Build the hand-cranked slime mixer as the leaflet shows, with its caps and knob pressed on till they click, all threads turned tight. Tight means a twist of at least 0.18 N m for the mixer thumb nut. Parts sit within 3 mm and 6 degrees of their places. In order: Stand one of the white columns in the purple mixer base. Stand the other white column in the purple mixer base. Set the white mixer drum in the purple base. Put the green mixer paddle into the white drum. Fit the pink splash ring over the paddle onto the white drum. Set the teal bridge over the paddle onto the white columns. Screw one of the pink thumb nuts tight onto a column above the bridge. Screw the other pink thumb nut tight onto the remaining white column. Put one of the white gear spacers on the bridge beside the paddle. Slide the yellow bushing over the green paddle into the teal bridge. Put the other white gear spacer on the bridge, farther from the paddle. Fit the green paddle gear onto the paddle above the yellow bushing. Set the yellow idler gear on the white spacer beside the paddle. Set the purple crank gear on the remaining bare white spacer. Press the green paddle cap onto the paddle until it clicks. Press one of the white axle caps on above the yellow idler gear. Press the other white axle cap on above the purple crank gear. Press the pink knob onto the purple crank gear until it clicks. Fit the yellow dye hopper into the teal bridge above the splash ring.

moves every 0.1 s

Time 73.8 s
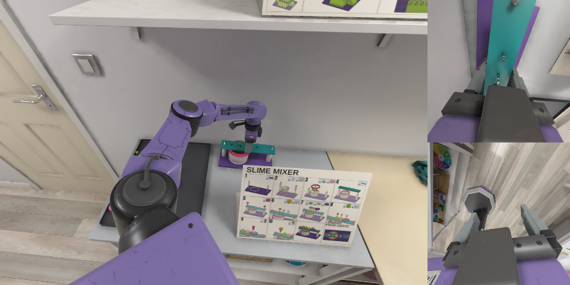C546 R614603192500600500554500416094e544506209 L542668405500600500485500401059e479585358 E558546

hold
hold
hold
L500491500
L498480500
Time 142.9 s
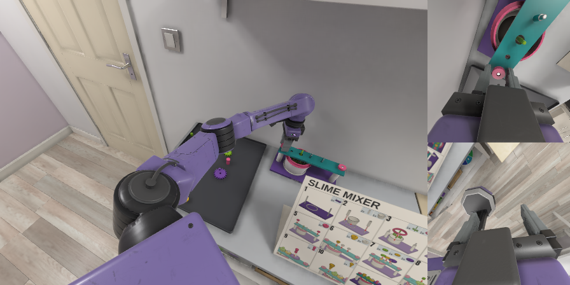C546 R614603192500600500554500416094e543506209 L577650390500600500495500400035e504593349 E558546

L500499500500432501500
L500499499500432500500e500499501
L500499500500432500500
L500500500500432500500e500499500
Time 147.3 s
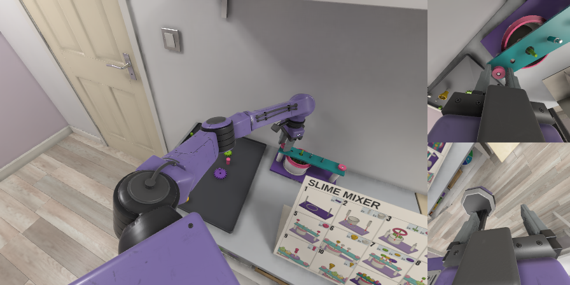C546 R614603192500600500554500416094e543506209 L577650390500600500534500406035e504592349 E558546

L500499500500432500500e501498501
L500499500500432500500
L500500500500432501500
L500500500500432500500e501498501
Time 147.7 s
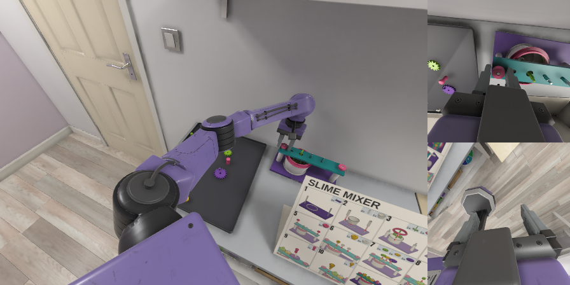C546 R614603192500600500554500416094e543506209 L577650390500600500590500457035e504591349 E558546

L500500500500432500500
L500500500500432500500e499500500
L500500500500432500500
L500500500500439500482
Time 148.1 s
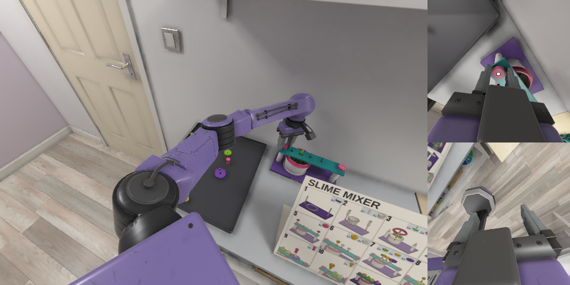C546 R614603192500600500554500416094e543506209 L577650390500600500597500523035e504591349 E558546

L500500500500475500500e500500500
L500500500500517500500
L500500500500551500500
L500500500500565500500e500505498
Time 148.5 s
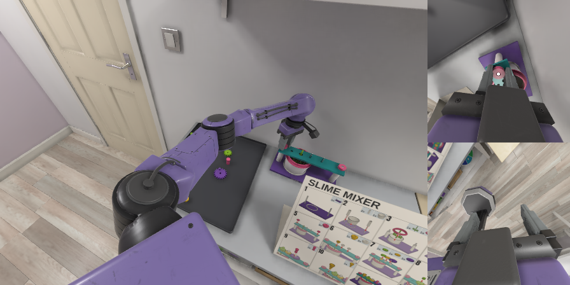C546 R614603192500600500554500416094e543506209 L577650390500600500589500545027e504590349 E558546

L500500500500568500500
L500500500500568500500
L500500500500568500500e500502499
L500500500500568500500
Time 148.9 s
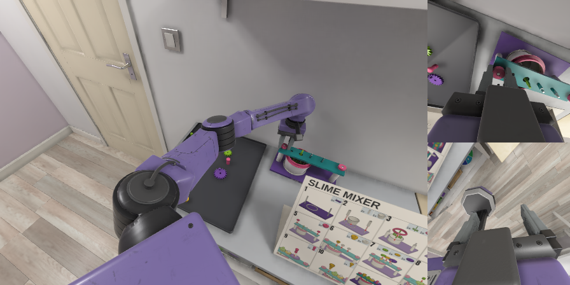C546 R614603192500600500554500416094e543506209 L577650390500600500595500470027e504591349 E558546

L500500500500568500500e500504499
L500500500500568500500
L500500500500568500500
L500500500499568500500e500502498
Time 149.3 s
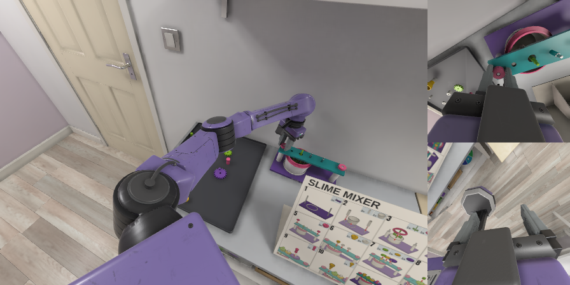C546 R614603192500600500554500416094e543506209 L577650390500600500538500407027e504592349 E558546

L500500500499568500500
L500500500499568500500e501504497
L500500500499569500500
L500500500500569500500
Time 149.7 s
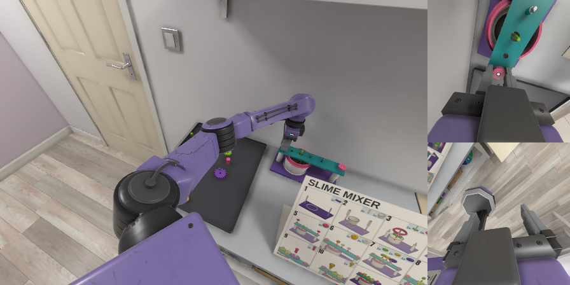C546 R614603192500600500554500416094e543506209 L577650390500600500462500408027e504593349 E558546

L500500500500568500500e500503499
L500500500500564500500
L500500500500546500500
L500500500500526500500
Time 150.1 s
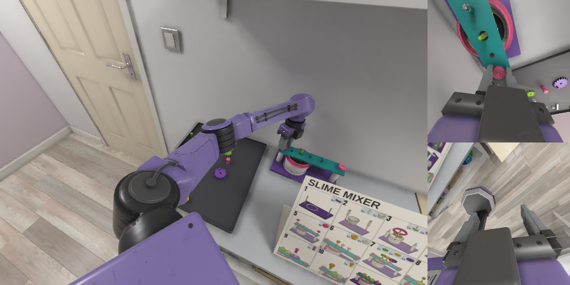C546 R614603192500600500554500416094e543506209 L577650390500600500410500456027e504594349 E558546

hold
hold
hold
hold
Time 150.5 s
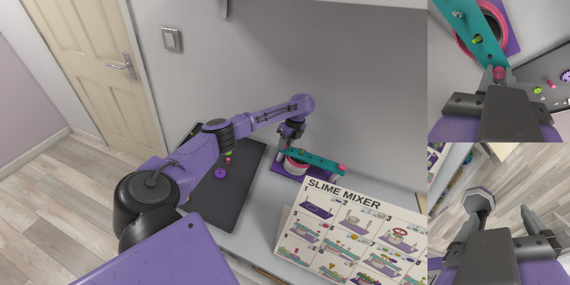C546 R614603192500600500554500416094e543506209 L577650390500600500407500464027e504594349 E558546

L500500500500478500510
L500500500500456500508e500500500
L500500500500438500500
L500500500500433500500e501501499
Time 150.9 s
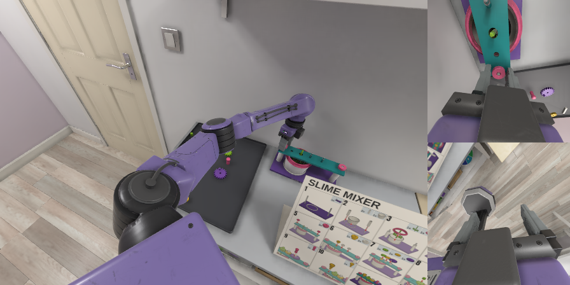C546 R614603192500600500554500416094e543506209 L577650390500600500433500425035e504593349 E558546

L500499500500433500500
L500499500500432500500
L500500500499432500500e500498500
L500500500499432500500
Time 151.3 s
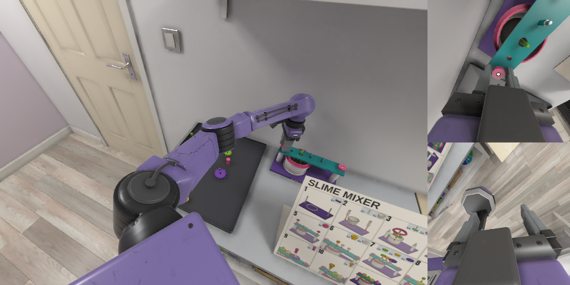C546 R614603192500600500554500416094e543506209 L577650390500600500505500400035e504593349 E558546

L499500500500432500500
L500500500500432501500e500497500
L500500500500432500500
L500500500500432500500e501500500
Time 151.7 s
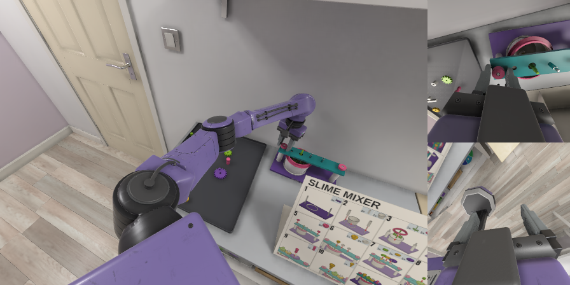C546 R614603192500600500554500416094e543506209 L577650390500600500574500432035e504592349 E558546

L499500500500432500500
L499499499500432500500
L499500499500432500500e500499501
L500499500500432500500
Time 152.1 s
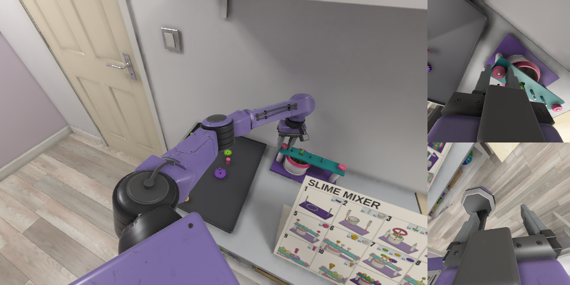C546 R614603192500600500554500416094e543506209 L577650390500600500600500494035e503591350 E558546

L501500500500432500500
L501500500500439500482e501498500
L500500500500475500500
L500500500500517500500
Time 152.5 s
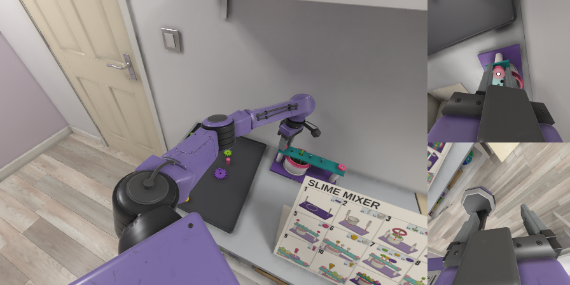C546 R614604192500600500554500416094e544506209 L577650390500600500583500556026e504591349 E558546

L500500500500551500500e500503499
L500500500500564500500
L500500500500568500500
L500500500500568500500e501503499
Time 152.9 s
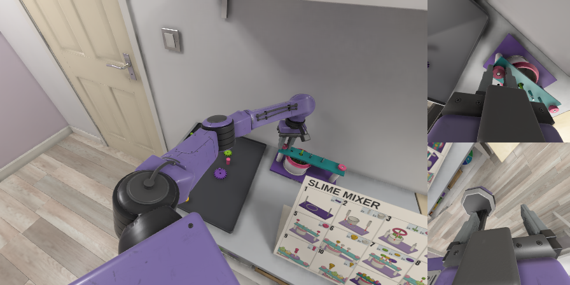C546 R614603192500600500554500416094e544506209 L577650390500600500599500489026e504591349 E558546

L500500500500568500500
L500500500500568500500e500506498
L500500500500568500500
L500500500500568500500
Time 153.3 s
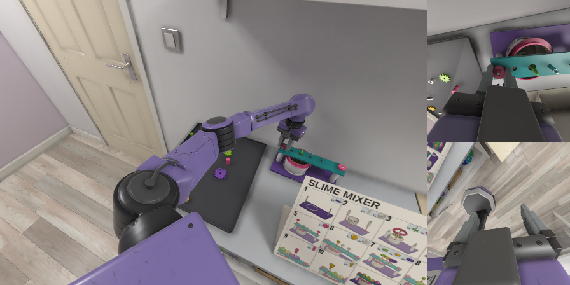C546 R614603192500600500554500416094e544506209 L577650390500600500563500422026e504592349 E558546

L500500500500568500500e501503499
L500500500500568500500
L500500500500568500500
L500500500499568500500e500502498
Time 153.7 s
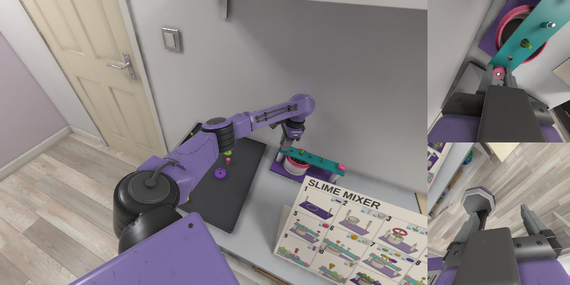C546 R614603192500600500554500416094e544506209 L577650390500600500490500400026e504593349 E558546

L500500500499568500500
L500500500499568500500
L500500500500569500500e501503499
L500500500500565500500
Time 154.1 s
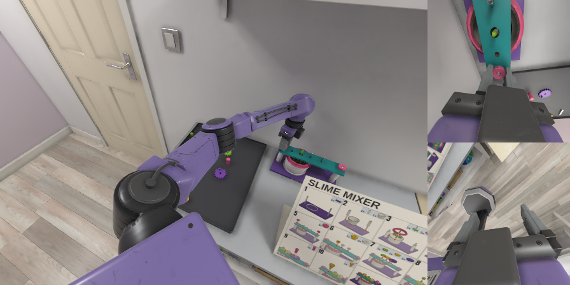C546 R614603192500600500554500416094e543506209 L577650390500600500423500436026e504593349 E558546

L500500500500547500500
hold
hold
L500500499500502500500
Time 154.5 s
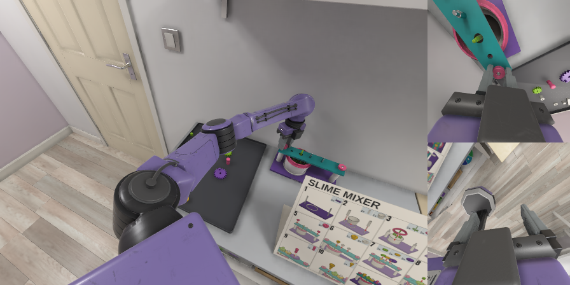C546 R614603192500600500554500416094e543506209 L577650390500600500407500463026e504594348 E558546

hold
hold
hold
L500500500500478500510
L500500500500456500509e501500500
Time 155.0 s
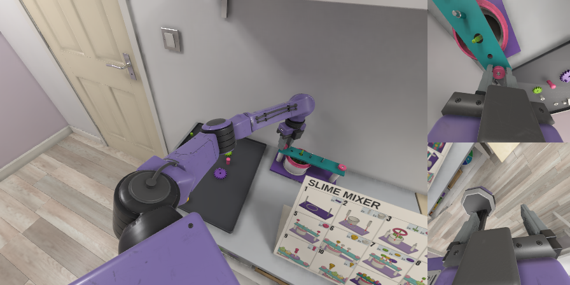C546 R614603192500600500554500416094e543506208 L577650390500600500408500460037e504594348 E558546

L500499500500438500500
L500500500500433500500
L500500500500433500500e500499500
L500500500500432500500
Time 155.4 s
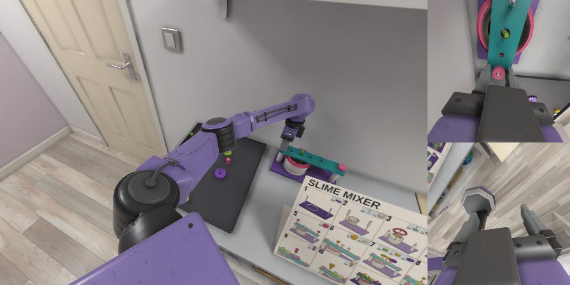C546 R614603192500600500554500416094e543506209 L577650390500600500458500409035e504593349 E558546

L500499500499432500500
L500500499499432500500e501500500
L499499500500432500500
L499500500500432501500
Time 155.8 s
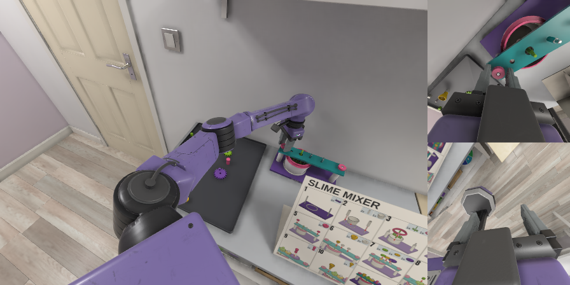C546 R614603192500600500554500416094e544506209 L577650390500600500524500403035e504593349 E558546

L500500500500432501500e501497500
L500500500500432500500
L500500500500432500500e500499500
L499500500500432500500
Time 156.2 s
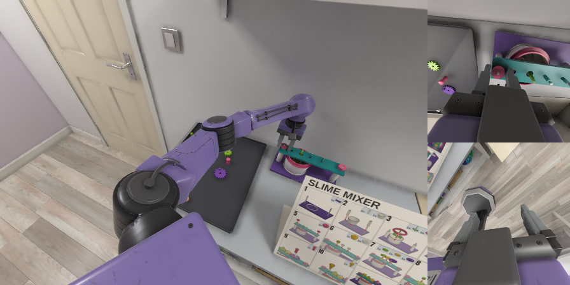C546 R614603192500600500554500416094e543506209 L577650390500600500585500448035e504592349 E558546

L500499500500432500500e500499500
L500500500500432500500
L500500500500432500500
L500500500500439500481e500498501
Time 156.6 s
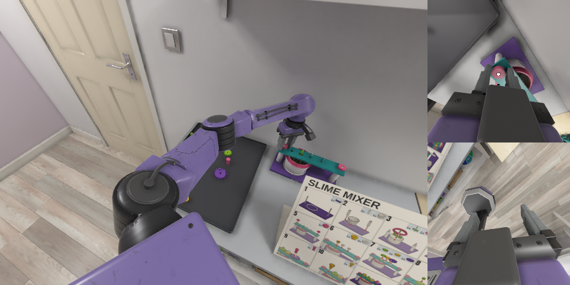C546 R614603192500600500554500416094e543506209 L577650390500600500595500532035e504591349 E558546

L500499500500475500500
L500500499500517500500
L500500499500551500500e501503499
L500500499500564500500
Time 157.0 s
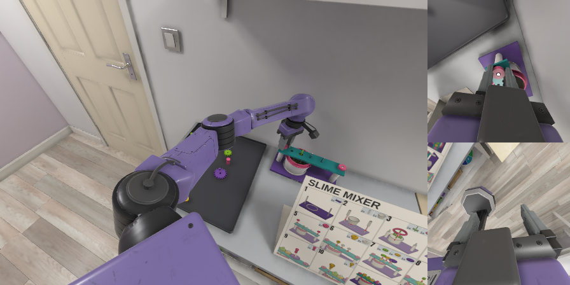C546 R614603192500600500554500416094e543506208 L577650390500600500593500536026e504591349 E558546

L500500499500568500500
L500500499500568500500e501504499
L500500499499568500500
L500500499499568500500
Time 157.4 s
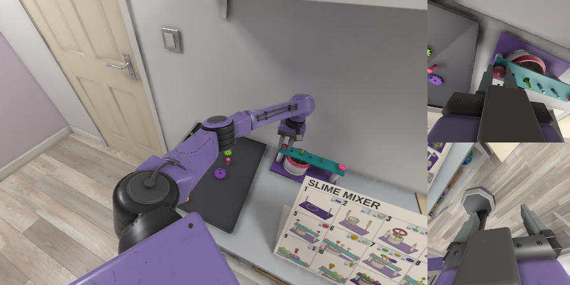C546 R614603192500600500554500416094e543506208 L577650390500600500595500470026e504592349 E558546

L500500500499568500500e500502498
L500500500500568499500
L500500500500568499500e501505500
L500500500500568499500
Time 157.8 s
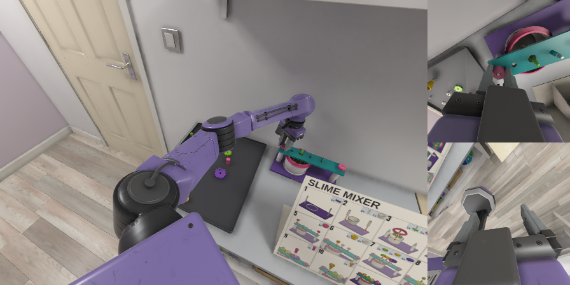C546 R614603192500600500554500416094e543506209 L577650390500600500538500407026e504592349 E558546

L500500500499568500500
L500500500499568500500e500502498
L500500500500568500500
L500500500500569500500e500505498
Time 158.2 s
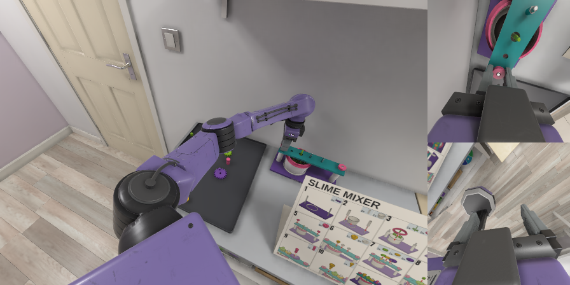C546 R614603192500600500554500416094e543506209 L577650390500600500462500407026e504593349 E558546

L500500500500569500500
L500500500499565500500
L500500500499546500500
L500500500499525500500
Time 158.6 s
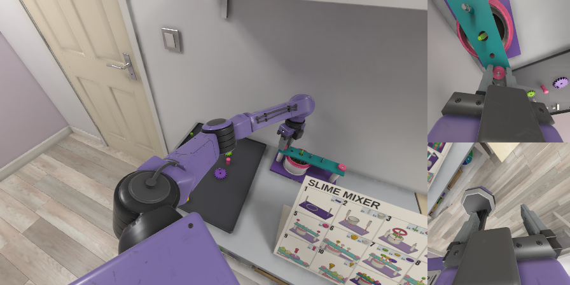C546 R614603192500600500554500416094e544506209 L577650390500600500410500457026e504594349 E558546

hold
L500499500500502500500
hold
hold
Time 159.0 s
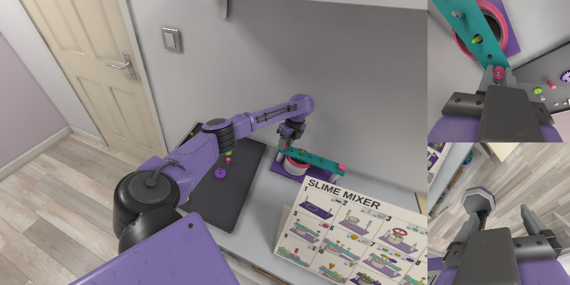C546 R614603192500600500554500416094e543506209 L577650390500600500407500464026e504593349 E558546

hold
L500499500500478500510e501502499
L500499500500456500509
L500499500500438501500
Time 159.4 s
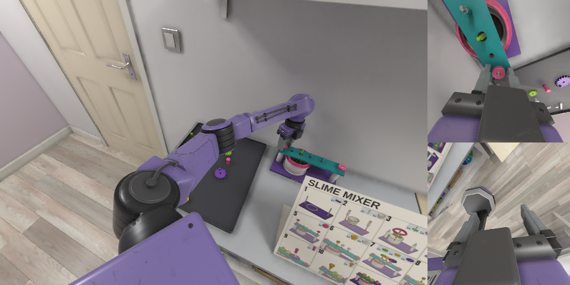C546 R614603192500600500554500416094e544506209 L577650390500600500411500454036e504594348 E558546

L500500500500433501500e501499499
L500500500500432500500
L500501500500432500500
L499500500500432500500e500500501
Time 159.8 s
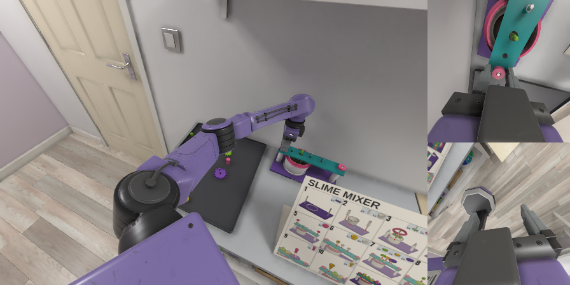C546 R614603192500600500554500416094e543506209 L577650390500600500467500406035e504593349 E558546

L499500500499432500500
L500500500500432500500
L500500499500432500500e501499501
L500499500500432501500
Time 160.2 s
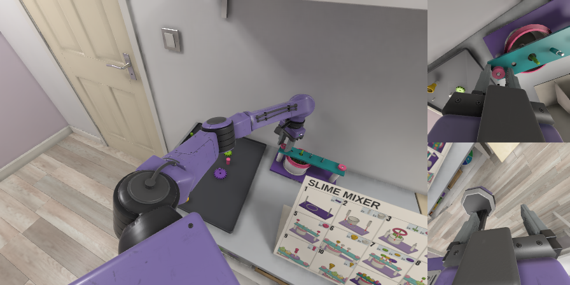C546 R614603192500600500554500416094e543506209 L577650390500600500551500414035e504592349 E558546

L500499500500432500500
L500500500500432500500e500498501
L500500500500432500500
L499500500500432500500
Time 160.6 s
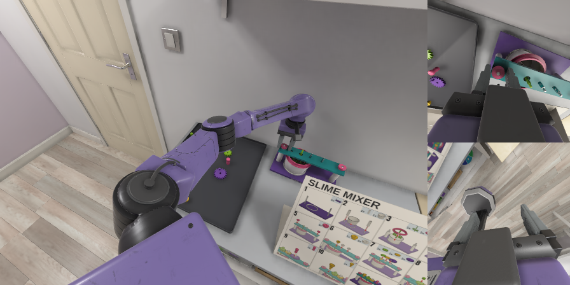C546 R614603192500600500554500416094e543506209 L577650390500600500597500475035e504592349 E558546

L499500500500432500500e500499501
L500500500500432500500
L500500499500439500481
L500499500500475500500
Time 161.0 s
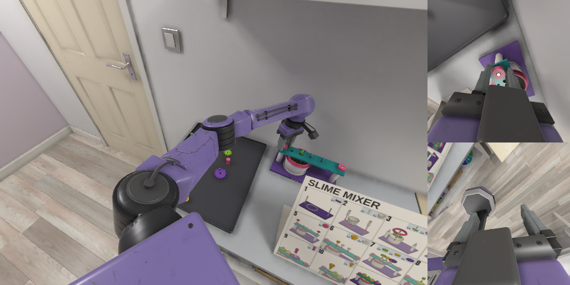C546 R614603192500600500554500416094e544506209 L577650390500600500587501549027e504591349 E558546

L500499500500517500500e500503499
L500499500500551500500
L500499500500565500500
L500499500500568500500
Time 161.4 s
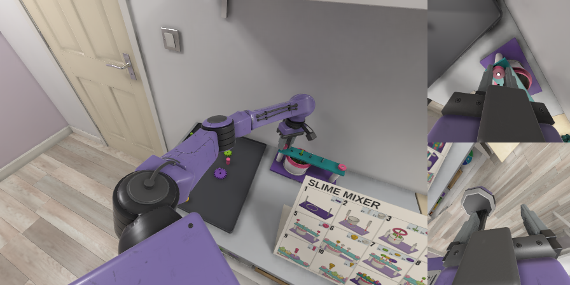C546 R614603192500600500554500416094e543506209 L577650390500600500598500518027e504591349 E558546

L500499500500568500500e500503499
L500499500500568500500
L500499500500568500500
L500499500499568500500e501502498
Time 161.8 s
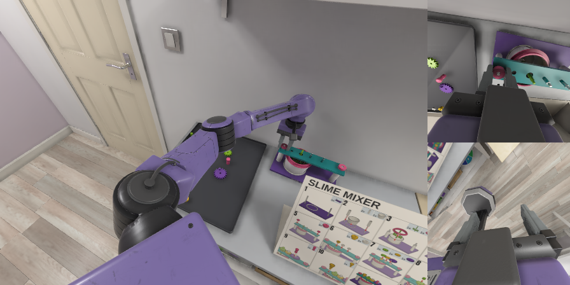C546 R614603192500600500554500416094e543506208 L577650390500600500588500452027e504592349 E558546

L500499500499568500500
L500499500499568500500
L500499500500568499500e499503500
L500499500500568499500
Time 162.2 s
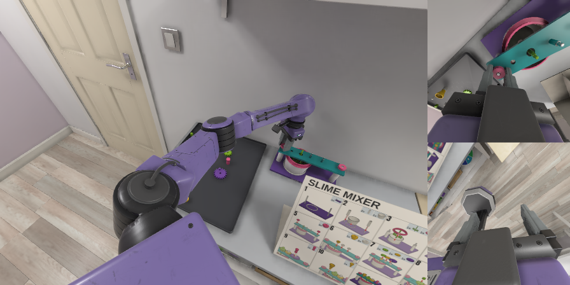C546 R614603192500600500554500416094e543506209 L577650390499600500529500404027e504592349 E558546

L500499500500568499500e500506499
L500499500500569499500
L500499500500569500500
L500499500500569500500e501501499
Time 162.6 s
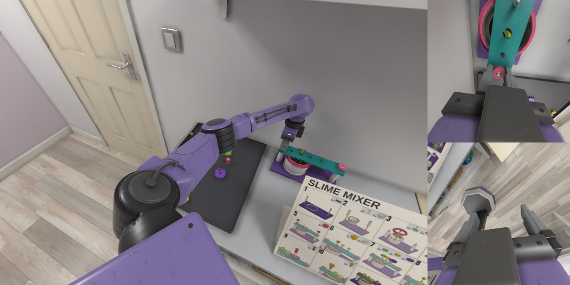C546 R614603192500600500554500416094e543506208 L577650390500600500453500412027e504594349 E558546

L500499499500564500500
L500499499500546500500
L500499499500525500500
hold
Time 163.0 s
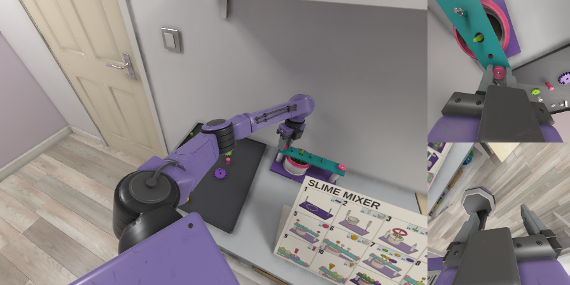C546 R614603192500600500554500416094e543506208 L577651390500600500408500462027e504594348 E558546

hold
hold
L500499499500478500510
L500499499500456500508e501501500
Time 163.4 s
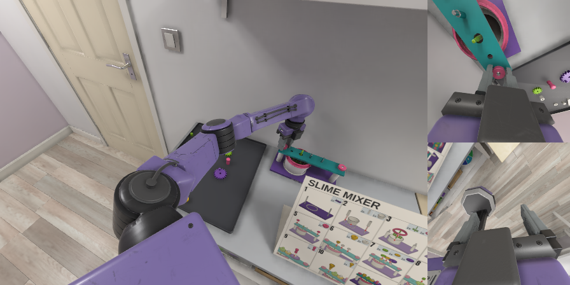C546 R614603192500600500554500416094e544506208 L577651390500600500408500460037e504594348 E558546

L500499500500437500500
L500500500500431500500
L500501501500429500500e501499500
L500500500500429500500
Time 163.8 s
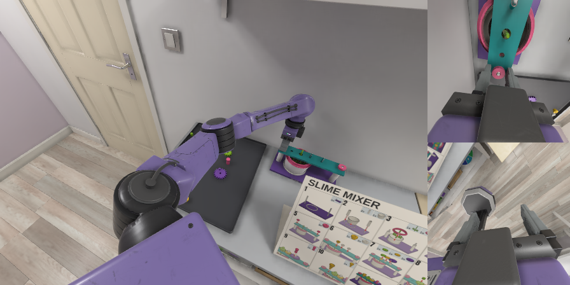C546 R614603192500600500554500416094e543506209 L577650390500600500460500408035e504593349 E558546

L499500500499429500500
L500500499499430500500e502498501
L500500500500430500500
L500500500500430500500e500501500
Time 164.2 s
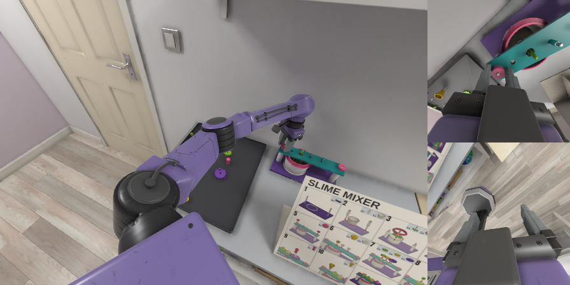C546 R614603192500600500554500416094e544506209 L577650390500600500529500404035e504593349 E558546

L500500500500429501500
L499499500500429500500
L500499500500429500500e500497501
L499500500500437500465
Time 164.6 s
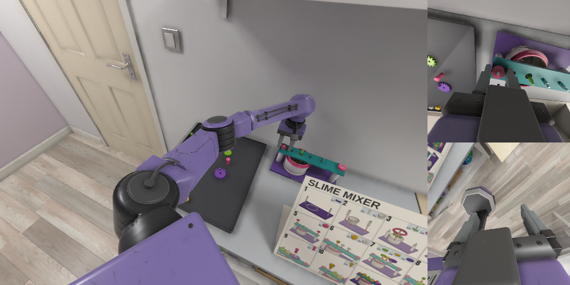C546 R614603192500600500554500416094e543506209 L577650390500600500593500464035e504592349 E558546

L500500500499472500500
L500500500500513500500e501502499
L500500500500545500500
L500500500500559500500
